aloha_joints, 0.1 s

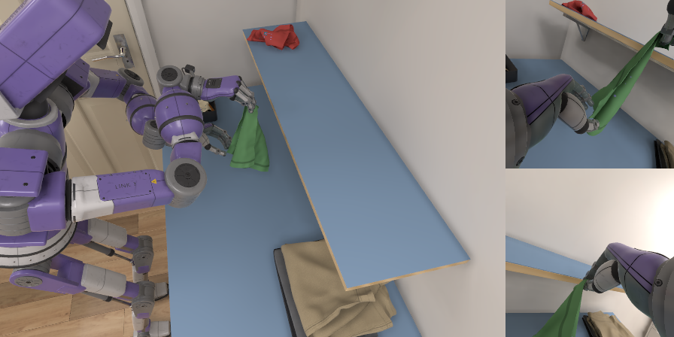R joints 92 -5 -74 95 -19 -115 84, 562 91 1125, 68 -13 -72, 64 -38 67, 0, tips 14 38 125, 20 49 125, 4 47 125, -13 47 121. L joints 56 49 -71 133 -19 -84 152, 477 116 941, 68 -50 -53, -59 -81 0, 30, tips 15 -25 124, 21 -69 125, 4 -70 125, -13 -70 122. Torso joints 452. Base. Camera 416 -625 1700, 13 64 -76, 97 -23 -3
[0.972, 0.856, -1.236, 2.326, -0.329, -1.463, 2.657, 0.31, 0.015, -0.025, 0.124, 0.021, -0.069, 0.125, 0.004, -0.070, 0.125, -0.013, -0.070, 0.122, 1.601, -0.091, -1.290, 1.658, -0.327, -2.006, 1.468, 0.00, 0.014, 0.038, 0.125, 0.020, 0.049, 0.125, 0.004, 0.047, 0.125, -0.013, 0.047, 0.121, 0.452, 0.000, 0.000, 0.000]

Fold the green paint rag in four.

[0.972, 0.858, -1.235, 2.322, -0.328, -1.455, 2.659, 0.31, 0.015, -0.024, 0.124, 0.021, -0.069, 0.125, 0.004, -0.069, 0.125, -0.013, -0.069, 0.122, 1.601, -0.091, -1.290, 1.658, -0.327, -2.007, 1.469, 0.00, 0.017, 0.057, 0.119, 0.020, 0.039, 0.121, 0.004, 0.044, 0.123, -0.013, 0.047, 0.121, 0.452, 0.000, 0.000, 0.000]
